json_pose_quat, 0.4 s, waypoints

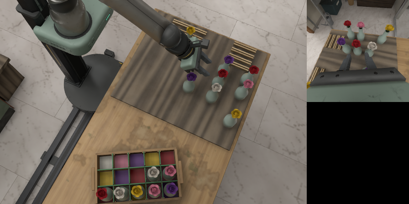R 647 -18 1021, 65 16 -74, 24 -97 0, 42. Base. Camera 665 -517 1946, -14 30 -94, 91 42 0
{"arm": {"position": [0.647, -0.018, 1.021], "rotation": [0.043, -0.925, -0.115, -0.359], "gripper": 0.042}, "base": [0.000, 0.000, 0.000]}

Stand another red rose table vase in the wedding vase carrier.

{"arm": {"position": [0.710, 0.002, 0.949], "rotation": [0.044, -0.926, -0.120, -0.355]}}
